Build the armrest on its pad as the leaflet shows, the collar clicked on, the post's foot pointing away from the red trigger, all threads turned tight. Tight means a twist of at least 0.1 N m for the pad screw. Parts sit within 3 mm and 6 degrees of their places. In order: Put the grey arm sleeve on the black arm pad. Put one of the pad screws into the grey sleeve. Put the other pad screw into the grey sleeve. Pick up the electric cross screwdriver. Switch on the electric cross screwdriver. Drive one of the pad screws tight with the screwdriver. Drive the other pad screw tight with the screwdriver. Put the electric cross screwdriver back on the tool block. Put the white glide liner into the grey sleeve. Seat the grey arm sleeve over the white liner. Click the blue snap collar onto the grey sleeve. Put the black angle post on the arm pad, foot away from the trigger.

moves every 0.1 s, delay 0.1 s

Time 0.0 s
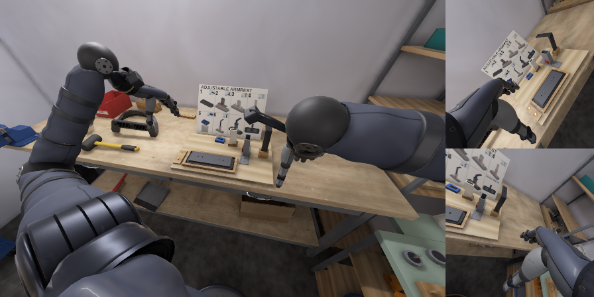C541 R544579318500600500558500582096t515488623i521606624m504606625r487607622l472604602e602532261 L449570365500600500442500419096t515512623i521394624m504394625r487393622l472396602e391577309 E536541

hold
R500497500 L500497500
R500491500e500491500 L500491500e500491500
R500483500e500482500 L500482499e500483500
R500476499e500478500 L500476499e500477501
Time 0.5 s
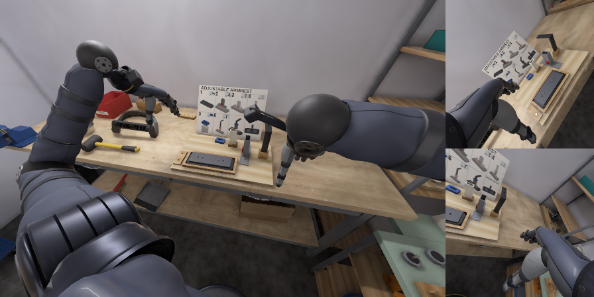C542 R544578318500600500558500582096t515488623i521606624m504606625r487607622l472604602e602533260 L449569365500600500442500419096t515512623i521394624m504394625r487393622l472396602e391577309 E536541

R500475499e500478499 L500475499e500476502
R501479500e500480500 L500479500e500480501
R500480500e500481500 L500481500e500481500
R500482500e500482500 L501482500e500482499
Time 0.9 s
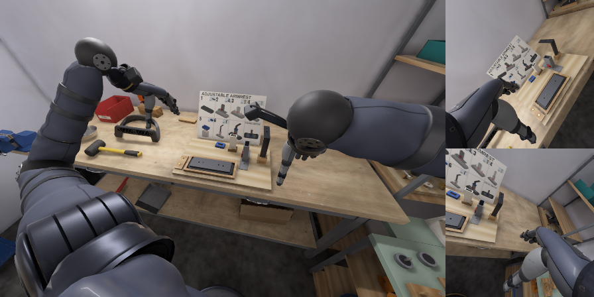C541 R544577318500600500558500581096t515488623i521606624m504606625r487607622l472604602e602532260 L448568365500600500442500419096t515512623i521394624m504394625r487393622l472396602e391577310 E536541

R500485499e501483501 L500485500e500484498
R500492499e501488501 L500491500e500490497
hold
hold
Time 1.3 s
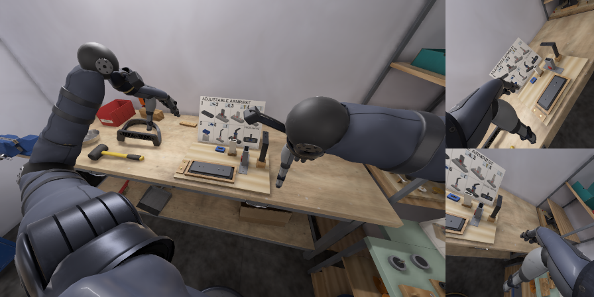C541 R544579318500600500558500582096t515488623i521606624m504606625r487607622l472604602e602533261 L449570365500600500442500419096t515512623i521394624m504394625r487393622l472396602e391577309 E536541

hold
L500499500
hold
B500500502
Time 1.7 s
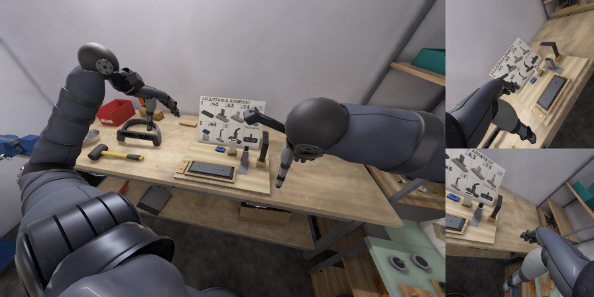C541 R544579318500600500558500582096t515488623i521606624m504606625r487607622l472604602e602533260 L449570365500600500442500419096t515512623i521394624m504394625r487393622l472396602e391577309 E536541

B500500507
B500500515
B500500523
L498500500 B500500529
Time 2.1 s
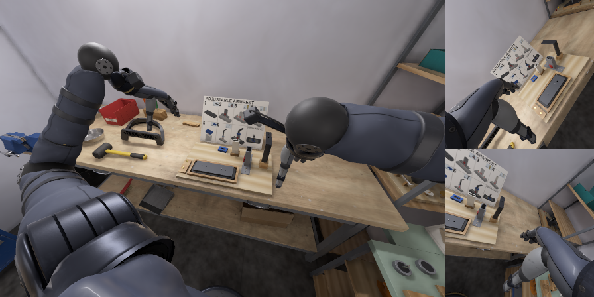C541 R544579318500600500558500582096t515488623i521606624m504606625r487607622l472604602e602533260 L448570365500600500442500419096t515512623i521394624m504394625r487393622l472396602e391577310 E536541

B500500535
R499500500 B500500541
B500500547
B500500552
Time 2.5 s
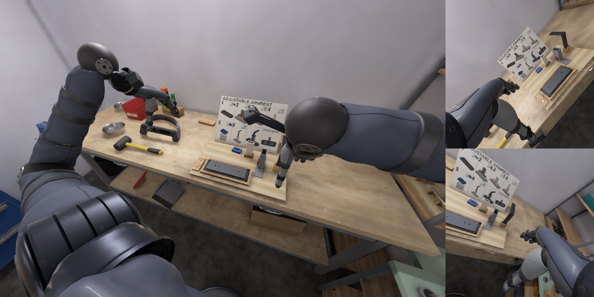C541 R544579318500600500558500582096t515488623i521606624m504606625r487607622l472604602e602533259 L448570365500600500442500419096t515512623i521394624m504394625r487393622l472396602e392577311 E536541

L499500499 B500500558
R499499500 B500500563
B500500567
B500500571
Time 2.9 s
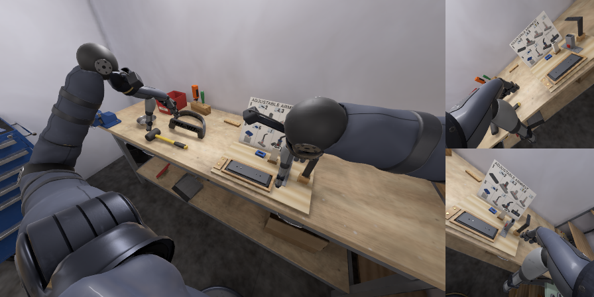C541 R544579318500600500558500582096t515488623i521606624m504606625r487607622l472604602e602532261 L448570365500600500442500419096t515512623i521394624m504394625r487393622l472396602e391577309 E536541

B500500574
B500500577
L499500499 B500500579
B500500582
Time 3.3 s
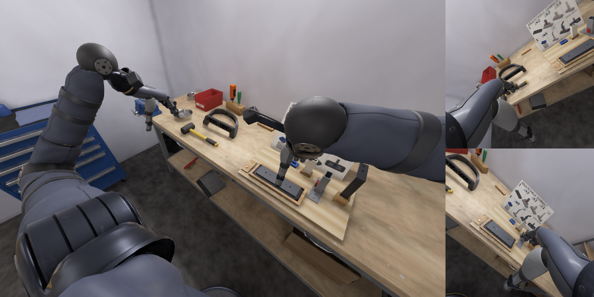C541 R544579318500600500558500581096t515488623i521606624m504606625r487607622l472604602e601532261 L448570365500600500442500419096t515512623i521394624m504394625r487393622l472396602e391578309 E536541

B500500583
B500500583
B500500583
R500500499 B500500583
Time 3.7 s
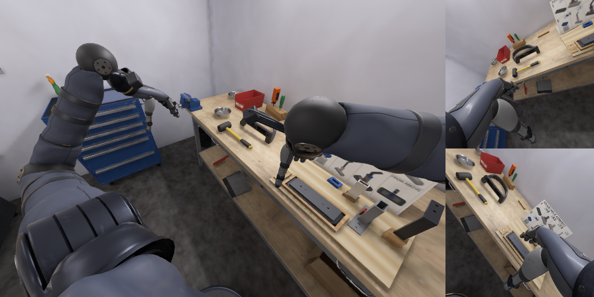C542 R544579318500600500558500581096t515488623i521606624m504606625r487607622l472604602e602532261 L448570365500600500442500419096t515512623i521394624m504394625r487393622l472396602e391578309 E536541

B500500582
B500500580
B500500578
B500500575
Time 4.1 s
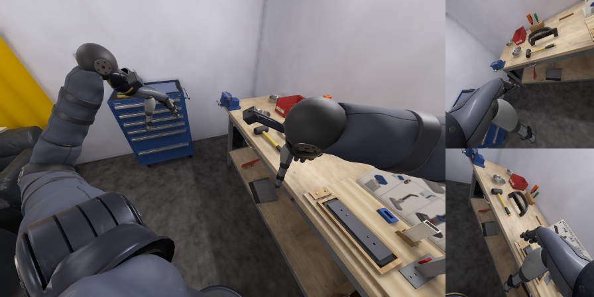C541 R544579318500600500558500581096t515488623i521606624m504606625r487607622l472604602e603532258 L448570365500600500442500419096t515512623i521394624m504394625r487393622l472396602e394578312 E536541

B500500572
L501499500 B500500568
B500500563
B500500558
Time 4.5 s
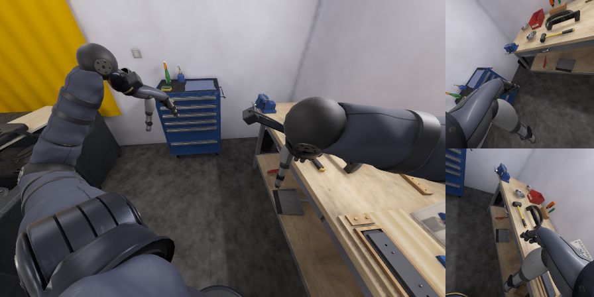C541 R544579318500600500558500581096t515488623i521606624m504606625r487607622l472604602e603533258 L448570365500600500442500419096t515512623i521394624m504394625r487393622l472396602e393578312 E536541

B500500553
B500500548
B500500542
R501500499 L501500499 B500500536
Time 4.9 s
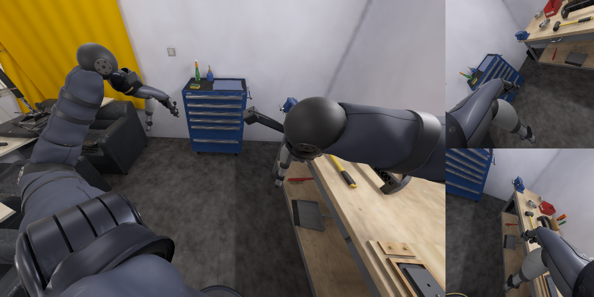C541 R544579318500600500558500581096t515488623i521606624m504606625r487607622l472604602e602533261 L448570365500600500442500419096t515512623i521394624m504394625r487393622l472396602e391578309 E536541

L502500500 B500500529
B500500522
R502500500 B500500516
L502499500 B500500509
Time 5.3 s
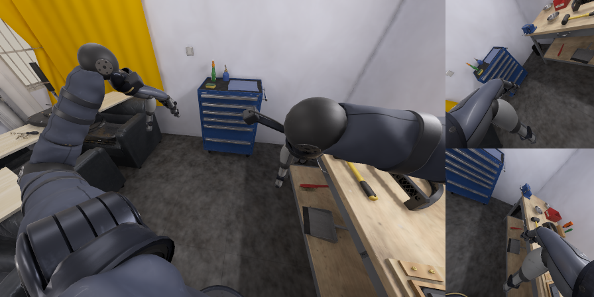C541 R544579318500600500558500582096t515488623i521606624m504606625r487607622l472604602e602533261 L448570365500600500442500419096t515512623i521394624m504394625r487393622l472396602e391577309 E536541

hold
R501500499 L501500499
hold
hold
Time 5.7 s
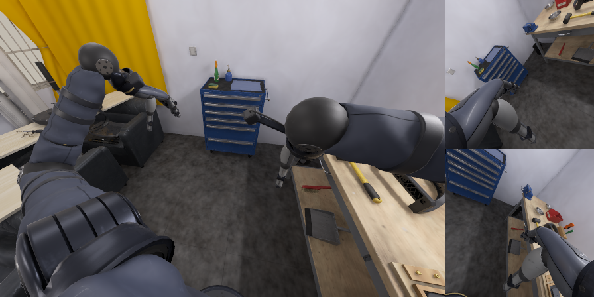C541 R544579318500600500558500581096t515488623i521606624m504606625r487607622l472604602e602533261 L449570365500600500442500419096t515512623i521394624m504394625r487393622l472396602e391577309 E536541

hold
hold
B503500500
B508500500
B515500499
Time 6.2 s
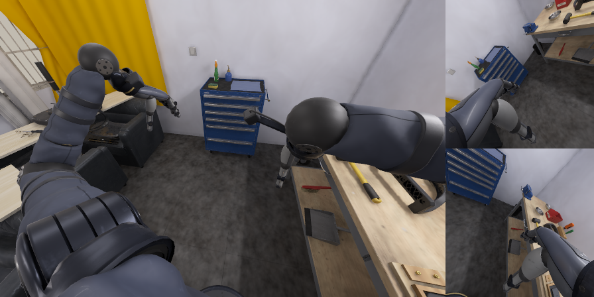C541 R544579318500600500558500581096t515488623i521606624m504606625r487607622l472604602e602533261 L449570365500600500442500419096t515512623i521394624m504394625r487393622l472396602e391577310 E536541

B523500499
B530500499
B536500498
B542500497
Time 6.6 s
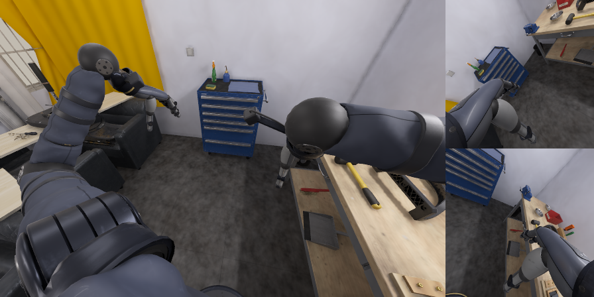C541 R544579318500600500558500581096t515488623i521606624m504606625r487607622l472604602e601533259 L449570365500600500442500419096t515512623i521394624m504394625r487393622l472396602e390577308 E536541

B547500497
B552500497
B557500497
B561500497
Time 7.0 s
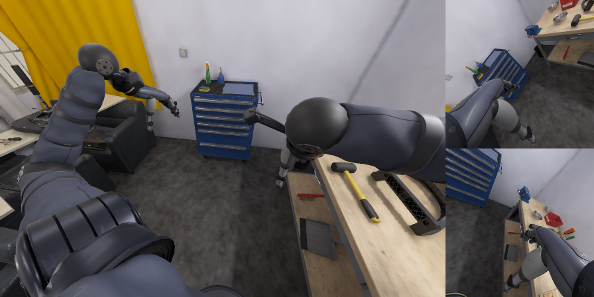C541 R544579318500600500558500581096t515488623i521606624m504606625r487607622l472604602e602533261 L449570365500600500442500419096t515512623i521394624m504394625r487393622l472396602e391577310 E536541

B565500496
B567500496
B569500496
B571499496
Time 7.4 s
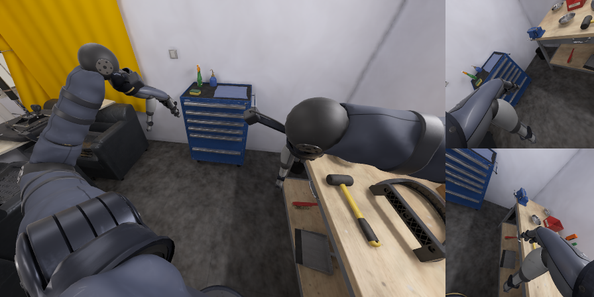C541 R544579318500600500558500581096t515488623i521606624m504606625r487607622l472604602e602533261 L449570365500600500442500419096t515512623i521394624m504394625r487393622l472396602e391577309 E536541

B572499496
B571500497
B570500498
B569500496
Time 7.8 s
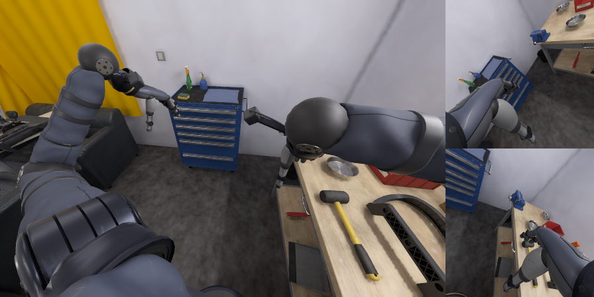C542 R544579318500600500558500582096t515488623i521606624m504606625r487607622l472604602e599533257 L449570365500600500442500419096t515512623i521394624m504394625r487393622l472396602e388577306 E536541

B567500496
B563500496
B560500496
B556500497
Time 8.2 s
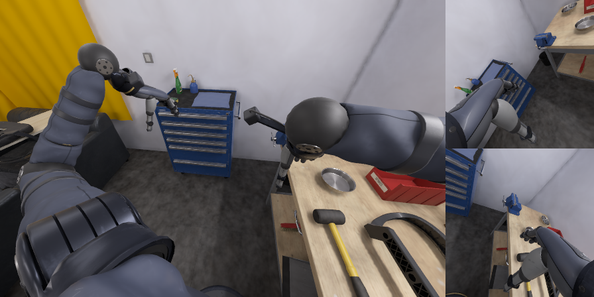C542 R544579318500600500558500581096t515488623i521606624m504606625r487607622l472604602e600533258 L449570365500600500442500419096t515512623i521394624m504394625r487393622l472396602e388577306 E536541

B551500497
B546500497
B541500498
B534500498
